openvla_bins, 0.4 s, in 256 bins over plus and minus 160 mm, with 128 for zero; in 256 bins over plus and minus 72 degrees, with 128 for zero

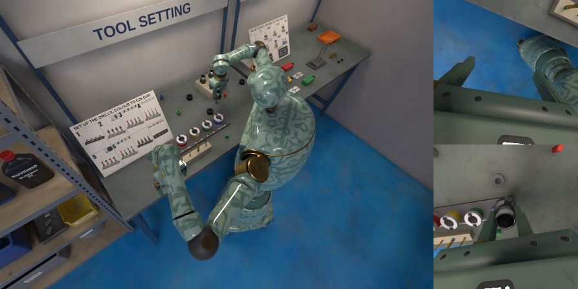R 6 -296 1265, -7 55 83, 73 -54 42, 32. L -178 155 879, -7 56 83, 70 -57 44, 110. Base. Camera 1069, 7 -55 -83

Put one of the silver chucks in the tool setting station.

136 184 115 131 109 100 0 128 128 128 128 128 128 255 128 128 128
